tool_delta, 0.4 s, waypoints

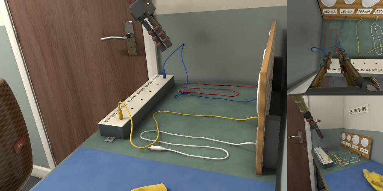R 56 217 992, 46 86 -20, -39 -1 -92, 24. Base. Camera 411, -5 39 92, 99 12 0

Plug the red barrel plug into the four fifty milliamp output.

R515507534498466505500 B500500500
